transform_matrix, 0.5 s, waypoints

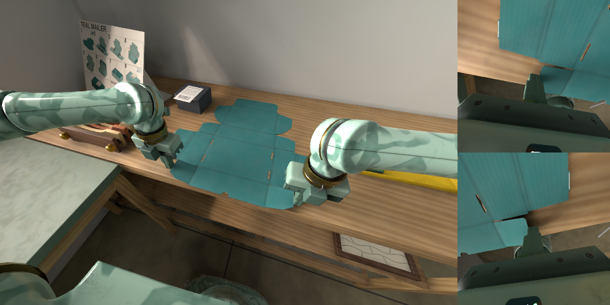R 400 -120 25, -1 -1 -100, -6 -100 1, 0. L 425 259 25, 0 0 -100, -6 -100 0, 0. Base. Head 14 50. Camera 204 18 407, 62 15 -77, 24 -97 0
right matrix: 0.998 -0.059 -0.013 0.400 -0.060 -0.998 -0.011 -0.120 -0.012 0.012 -1.000 0.025; gripper: 0.000
left matrix: 0.998 -0.060 -0.003 0.425 -0.060 -0.998 0.004 0.259 -0.003 -0.004 -1.000 0.025; gripper: 0.000
base: 0.000 0.000 0.000
head: 0.238 0.877

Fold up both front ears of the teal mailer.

right matrix: 0.998 -0.059 -0.013 0.400 -0.059 -0.998 -0.001 -0.111 -0.013 0.002 -1.000 0.046
left matrix: 0.998 -0.068 -0.010 0.424 -0.068 -0.998 -0.007 0.249 -0.009 0.007 -1.000 0.046
